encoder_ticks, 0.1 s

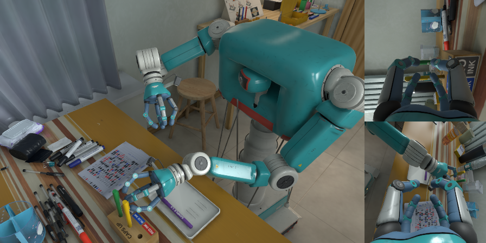R joints 59 34 -30 107 76 -75 84, 489 -23 187, 20 73 -65, 96 -28 -1, 34, tips 0 -24 123, 24 0 123, 0 24 123, -24 0 123. L joints 33 -5 -15 86 -45 -34 88, 670 107 100, 100 -1 -3, -3 -68 -73, 34, tips 0 23 123, 23 0 123, 0 -24 123, -23 0 123. Torso joints 325. Base. Camera 787 529 680, -44 -66 -61, -83 55 0
2721,2430,1707,3270,2910,1192,2998,34,0,-24,123,24,0,123,0,24,123,-24,0,123,2420,1995,1881,3022,1537,1656,3048,34,0,23,123,23,0,123,0,-24,123,-23,0,123,325,0,0,2048

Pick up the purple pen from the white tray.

2721,2430,1707,3270,2910,1192,2998,34,0,-24,123,24,0,123,0,24,123,-24,0,123,2420,2098,1806,3141,1768,1508,2850,34,0,23,122,23,0,123,0,-23,123,-23,0,122,325,0,0,2048
